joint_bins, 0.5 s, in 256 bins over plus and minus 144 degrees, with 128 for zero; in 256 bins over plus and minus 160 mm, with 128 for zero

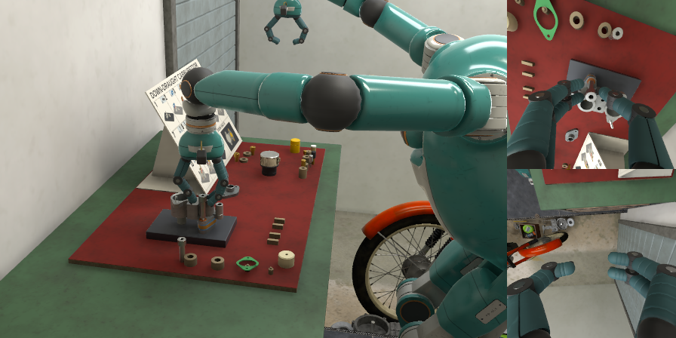R joints 111 85 -60 57 90 -112 -2, 540 -526 298, 1 0 -100, 100 1 1, 42, tips 0 -30 129, 12 29 130, -12 29 130. L joints 111 67 -84 80 -80 83 50, 596 277 116, 0 0 -100, 97 24 0, 21, tips 0 20 145, 12 -19 147, -12 -19 147. Torso joints 394. Base. Camera 303 1259 610, 17 -91 -39, -98 -19 2

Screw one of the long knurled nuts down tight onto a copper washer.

128 128 128 128 128 128 128 85 128 128 128 128 128 128 128 128 128 129 128 127 129 129 127 183 42 128 128 128 128 128 128 128 128 128 128 128 128 128
